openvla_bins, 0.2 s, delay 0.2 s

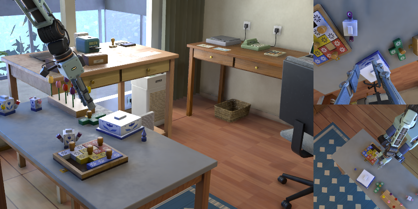R -247 -10 1318, 32 80 51, -53 -30 79, 37. Camera 602, 2 -94 -35

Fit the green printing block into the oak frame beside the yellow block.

121 121 168 129 119 124 69
